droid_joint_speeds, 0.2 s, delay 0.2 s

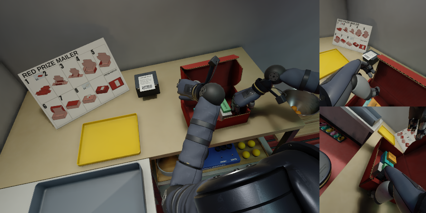R joints 35 33 -54 85 71 -60 -47, 491 -107 15, -1 -4 -100, 20 98 -4, 4, tips 13 31 124, 17 49 123, 5 51 123, -13 54 121, -27 56 108. L joints 19 12 -35 111 -17 -79 102, 581 86 185, 55 -45 -70, -64 -77 0, 38, tips 15 -22 125, 23 -77 124, 6 -71 125, -10 -40 66, -22 -39 60. Torso joints 781. Base. Camera 39 307 739, 66 -9 -75, -27 -95 -13

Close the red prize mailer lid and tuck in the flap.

[0.00, 0.00, 0.00, -0.01, 0.01, 0.00, -0.01, 1.00, -0.004, -0.022, 0.016, 0.000, 0.006, 0.003, 0.000, 0.000, 0.000, 0.000, 0.000, 0.000, 0.000, 0.000, 0.000, -0.07, 0.34, 0.23, 0.11, 0.48, 0.23, -0.24, 0.68, 0.003, -0.011, -0.003, 0.003, 0.000, 0.006, 0.000, 0.005, 0.000, 0.000, 0.000, 0.000, 0.000, 0.000, 0.000, 0.000, 0.000, 0.000, 0.00]
